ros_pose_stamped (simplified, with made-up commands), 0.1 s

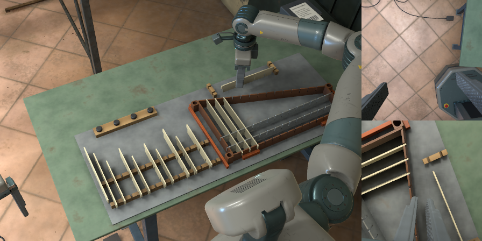R 591 -492 88, -2 -1 -100, 72 -69 0, 16. L 505 364 238, 0 0 -100, 0 -100 0, 128. Base. Camera -139 324 1257, 49 -38 -79, -61 -79 0
right_pose: {position: {x: 0.5914, y: -0.4920, z: 0.0877}, orientation: {x: 0.920, y: 0.392, z: -0.010, w: 0.003}}
right_gripper: {position: 0.0159}
left_pose: {position: {x: 0.5050, y: 0.3637, z: 0.2383}, orientation: {x: 1.000, y: 0.000, z: -0.001, w: 0.000}}
left_gripper: {position: 0.1280}
base: {forward: 0.0000, left: 0.0000, turn_left: 0.000}

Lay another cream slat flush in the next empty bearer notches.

right_pose: {position: {x: 0.6059, y: -0.5093, z: 0.0856}, orientation: {x: 0.869, y: 0.494, z: -0.006, w: 0.002}}
left_pose: {position: {x: 0.5049, y: 0.3639, z: 0.2383}, orientation: {x: 1.000, y: 0.000, z: -0.001, w: 0.000}}
base: {forward: 0.0000, left: -0.0001, turn_left: 0.000}
